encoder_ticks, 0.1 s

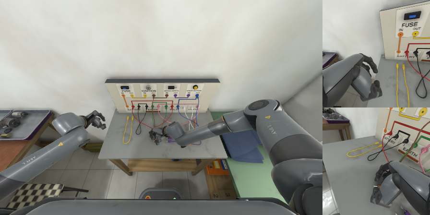R joints 68 40 -115 100 12 -19 111, 433 49 19, -32 28 -91, 85 51 -15, 7, tips 18 30 107, 25 63 108, 6 44 75, -13 40 66. L joints -20 70 -10 132 28 -56 91, 469 331 167, 13 -36 -92, -81 -57 11, 10, tips 17 -28 108, 26 -65 109, 6 -44 75, -13 -40 67. Torso joints 747. Base. Head 0 49. Camera 128 0 699, 66 0 -75, 0 -100 0
2819,2504,742,3187,2187,1834,3308,7,18,30,107,25,63,108,6,44,75,-13,40,66,1823,2842,1938,3548,2367,1405,3079,10,17,-28,108,26,-65,109,6,-44,75,-13,-40,67,747,0,0,2048,2049,2602

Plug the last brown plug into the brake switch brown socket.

2790,2485,754,3144,2183,1842,3303,5,18,31,106,25,60,107,6,44,73,-13,40,65,1823,2842,1938,3548,2367,1405,3080,10,17,-27,108,25,-65,109,6,-44,74,-13,-41,67,747,0,0,2048,2051,2603
